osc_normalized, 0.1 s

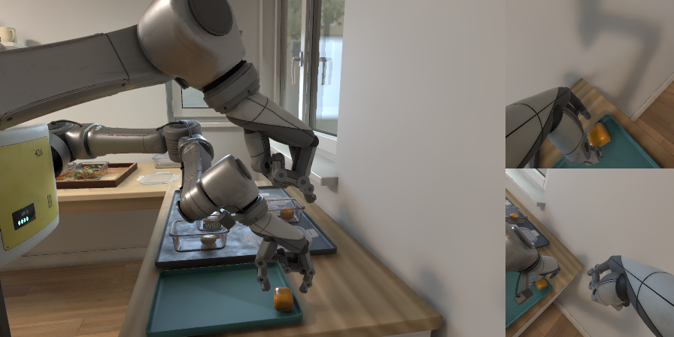R 644 -357 267, 0 0 -100, 95 30 0, 0, tips 27 85 103, 31 114 134, 5 43 70, -11 40 63. L 689 -215 50, 0 0 -100, -99 12 0, 35, tips 13 -15 134, 16 -86 135, 7 -47 80, -11 -44 71. Base. Camera 578 -747 402, 9 97 -22, 100 -9 0

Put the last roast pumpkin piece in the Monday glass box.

[0.000, 0.000, 0.000, 0.000, 0.000, 0.000, 1.00, 0.000, 0.000, 0.000, 0.000, 0.000, 0.000, 0.000, 0.000, 0.000, 0.000, 0.000, 0.000, 0.002, -0.002, -0.020, 0.000, 0.000, 0.000, 0.34, 0.000, 0.000, 0.000, 0.000, 0.011, 0.000, 0.000, 0.000, 0.000, 0.000, 0.000, 0.000, 0.000, 0.000, 0.000]
